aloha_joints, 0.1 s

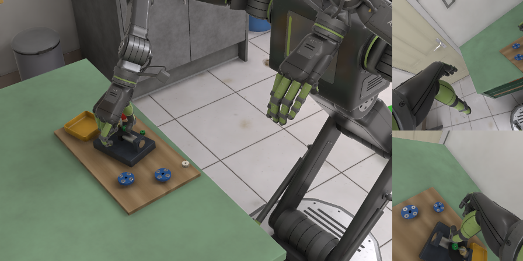R joints 106 53 -114 105 -111 49 -132, 545 -216 933, 1 0 -100, 97 25 1, 34, tips 16 13 113, 16 80 112, 6 44 74, -10 40 66, -22 39 60. L joints 125 54 -76 122 95 -100 68, 378 189 1184, 0 0 -100, -100 0 0, 96, tips 15 12 123, 21 -106 124, 4 -106 125, -13 -107 122, -28 -104 102. Torso joints 383. Base. Camera 1082 762 1847, -48 -60 -63, -76 65 -3
[2.176, 0.941, -1.335, 2.126, 1.655, -1.753, 1.191, 1.00, 0.015, 0.012, 0.123, 0.021, -0.106, 0.124, 0.004, -0.106, 0.125, -0.013, -0.107, 0.122, -0.028, -0.104, 0.102, 1.851, 0.917, -1.982, 1.824, -1.938, 0.850, -2.303, 0.35, 0.016, 0.013, 0.113, 0.016, 0.080, 0.112, 0.006, 0.044, 0.074, -0.010, 0.040, 0.066, -0.022, 0.039, 0.060, 0.383, 0.000, 0.000, 0.000]

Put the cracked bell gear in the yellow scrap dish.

[2.175, 0.940, -1.336, 2.125, 1.654, -1.752, 1.190, 1.00, 0.015, 0.012, 0.123, 0.021, -0.106, 0.124, 0.004, -0.106, 0.125, -0.013, -0.107, 0.122, -0.028, -0.104, 0.102, 1.892, 1.066, -1.979, 1.857, -1.797, 0.834, -2.564, 0.21, 0.017, 0.024, 0.107, 0.017, 0.070, 0.108, 0.006, 0.044, 0.074, -0.010, 0.040, 0.066, -0.021, 0.039, 0.060, 0.383, 0.000, 0.000, 0.000]
